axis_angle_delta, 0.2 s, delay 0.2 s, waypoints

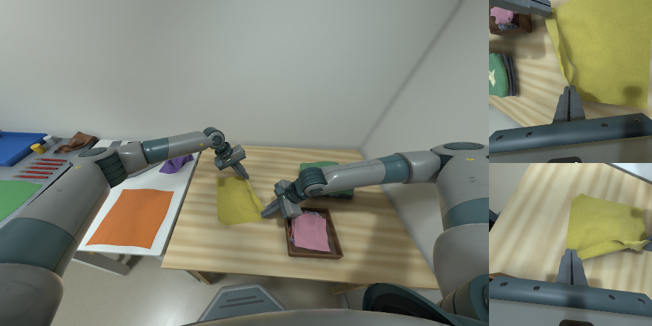R 425 -126 33, 7 47 -88, 100 1 8, 1. L 616 -70 48, -7 -47 -88, -5 88 -47, 2. Base. Camera 135 -11 658, 68 -8 -73, -11 -99 0

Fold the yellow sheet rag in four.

right position: 0.0 0.0 0.0; rotation: -0.99 -0.12 -0.09 0.5; gripper: 2.0
left position: 0.0 -0.1 0.0; rotation: 0.72 -0.45 -0.54 0.9; gripper: 0.3
base: 0.0 0.0 0.0
